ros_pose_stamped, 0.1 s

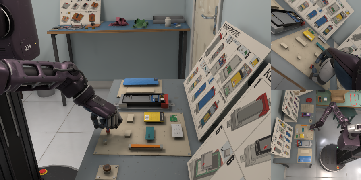R 435 -221 822, 0 0 -100, 100 3 0, 7, tips 14 26 91, 15 54 91, 5 37 62, -8 34 55, -18 33 50. Base. Camera 610 -838 1234, -13 90 -41, 99 12 -4
pose: {position: {x: 0.4347, y: -0.2213, z: 0.8218}, orientation: {x: 0.697, y: 0.717, z: 0.002, w: 0.001}}
gripper: {position: 0.0070}
thumb: {thumb_x: 0.0145, thumb_y: 0.0256, thumb_z: 0.0907}
index: {index_x: 0.0149, index_y: 0.0536, index_z: 0.0915}
middle: {middle_x: 0.0054, middle_y: 0.0367, middle_z: 0.0622}
ring: {ring_x: -0.0081, ring_y: 0.0336, ring_z: 0.0554}
little: {little_x: -0.0176, little_y: 0.0328, little_z: 0.0500}
base: {forward: 0.0000, left: 0.0000, turn_left: 0.000}

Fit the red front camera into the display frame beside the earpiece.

pose: {position: {x: 0.4358, y: -0.2192, z: 0.8128}, orientation: {x: 0.692, y: 0.722, z: 0.003, w: 0.001}}
gripper: {position: 0.0074}
thumb: {thumb_x: 0.0144, thumb_y: 0.0257, thumb_z: 0.0907}
index: {index_x: 0.0146, index_y: 0.0536, index_z: 0.0919}
middle: {middle_x: 0.0054, middle_y: 0.0368, middle_z: 0.0621}
ring: {ring_x: -0.0081, ring_y: 0.0338, ring_z: 0.0557}
little: {little_x: -0.0174, little_y: 0.0328, little_z: 0.0500}
base: {forward: 0.0000, left: 0.0002, turn_left: 0.000}
